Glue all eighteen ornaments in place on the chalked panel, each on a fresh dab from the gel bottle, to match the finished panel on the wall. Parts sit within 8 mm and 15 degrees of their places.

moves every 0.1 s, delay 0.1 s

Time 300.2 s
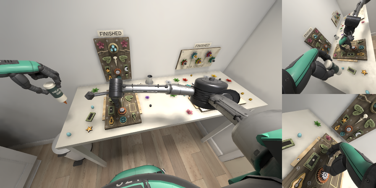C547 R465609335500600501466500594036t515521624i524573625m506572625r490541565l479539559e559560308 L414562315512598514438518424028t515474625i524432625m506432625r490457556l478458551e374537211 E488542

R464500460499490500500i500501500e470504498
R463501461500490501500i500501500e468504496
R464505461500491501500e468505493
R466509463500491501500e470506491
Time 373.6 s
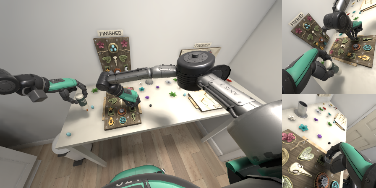C547 R488611335500600500597500523018t515530624i524563625m507564625r490541561l479540555e541540312 L429584321505599510454511412028t515475624i524432625m506432625r490457555l478458551e376547222 E488542

R500507500r499500501
R500505500l500499501
Rm500499499r500500501
Rr500500501
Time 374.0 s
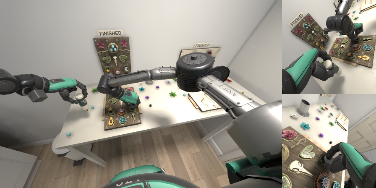C547 R488614335500600500597500525019t515530625i524563626m507563625r490541562l478540556e541541311 L429584321505599510454511412028t515475624i524432625m506432625r490457555l478458551e376547222 E488542

Rr500500501l501500501
hold
Rm499498500r500500501
hold
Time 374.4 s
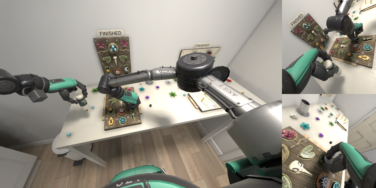C547 R488614335500600500597500525019t515530625i524563626m507564625r490541563l479539557e541541311 L429584321505599510454511412028t515475624i524432625m506432625r490457555l478458551e375547222 E488542

hold
hold
hold
R500500500
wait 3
R500499500
hold
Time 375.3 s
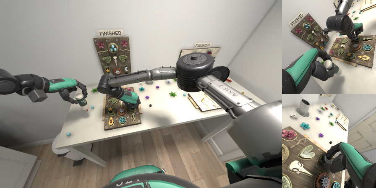C547 R488614335500600500597500525019t515530625i524563626m506564626r490541564l479539558e541541311 L429584321505599510454511412028t515475624i524432625m506432625r490457555l478458551e375547222 E488542

hold
hold
hold
hold
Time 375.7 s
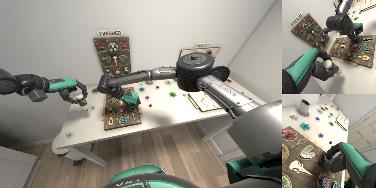C547 R488613335500600500597500525019t515530625i524564626m506564626r490541564l479539558e541541311 L429584321505599510454511412028t515475624i524432625m506432625r490457555l478458551e375547222 E488542

R500499499
hold
R500499500
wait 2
Rt500502500m500499500
Rt499500500i500499500m500499500
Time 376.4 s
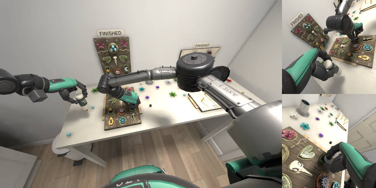C547 R488613335500600500597500525019t515530625i524564626m506564626r490541564l479539558e541541311 L429584321505599510454511412028t515475624i524432625m506432625r490457555l478458551e375547222 E488542

Rt500499500i500501500m500501500
Rt500498500i500502500m500502500
Rt500498500i500503500m500503500
Rt500497500i500504500m500503500
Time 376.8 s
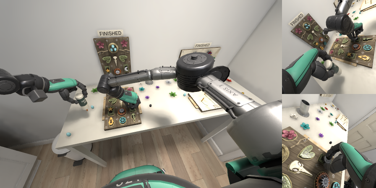C547 R488613335500600500597500525022t515528625i524565626m506565626r490541564l479539558e541541311 L429584321505599510454511412028t515475624i524432625m506432625r490457555l478458551e375547222 E488542

Ri500502500r500500501l500500501
hold
Rt500500499r500500502l500500501
Rl500500501
hold
Rt500501500m500499499
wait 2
R502492500 L505499506
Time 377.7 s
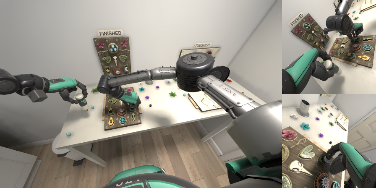C547 R488613335500600500597500525026t515526624i524568626m506567625r490541566l479539559e541541311 L429584321505599510454511412028t515475624i524432625m506432625r490457555l478458551e375547222 E488542

R506485501500498500500i500499500 L511499514
R521485507500494500500t500502500i500498500r500500499e523485504 L521499525
R537490513500489500500t500501500m500499500r500499500e536474504 L529499535t500491498m500503500
R548495516500486500500e547473501 L535499541
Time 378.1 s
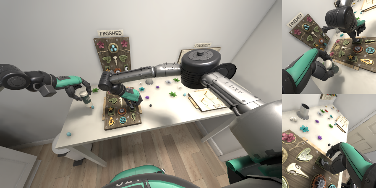C547 R492609336500600500596500529025t515527624i524567626m506567625r490541566l479539559e547537313 L434584328505599510454511412028t515475624i524432625m506432625r490457555l478458551e378552230 E488542

R553498517500484500500e553481497 L536499543
R553499517500484500500e554488493 L536499543
R552500516499484500500 L536501543
R552500516499484500500 L534504542
